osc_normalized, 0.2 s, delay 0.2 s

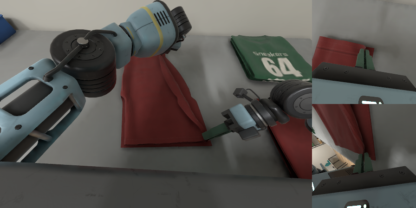R 339 -147 32, -19 67 -72, 12 -71 -69, 5. L 756 9 34, 55 25 -80, 10 -97 -24, 3. Base. Head 3 57. Camera 216 4 388, 54 3 -84, 5 -100 0

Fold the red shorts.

[0.000, 0.000, 0.000, 0.000, 0.000, 0.000, 1.00, 0.000, 0.000, 0.000, 0.000, 0.000, 0.000, 0.98, 0.000, 0.000, 0.000, 0.000, 0.000]
